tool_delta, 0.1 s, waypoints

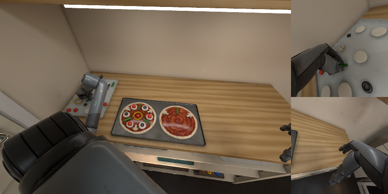R 446 358 129, 0 100 0, 71 0 71, 96, tips 17 -13 122, 29 106 123, 6 107 125, -18 107 121. L -382 570 502, 0 100 0, 95 0 -30, 0, tips 16 -37 124, 24 -57 125, 6 -44 69, -13 -41 61. Base. Head 38 48. Camera 1451, 0 74 67, 100 0 0

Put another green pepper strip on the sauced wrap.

R500500500500500498500 L502505482499499500500t502492498i499509497m500500498r500500499 B500500501 E496501
